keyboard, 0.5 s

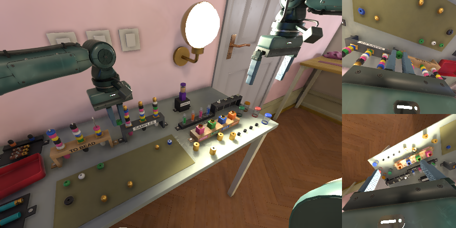R 303 177 436, 0 100 0, -96 0 -30, 110. L -175 297 368, 1 100 1, -81 1 -58, 17. Base. Camera 1209, 0 59 81, 100 0 0

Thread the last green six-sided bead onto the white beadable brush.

L> a82 r35 w16 e3 x17
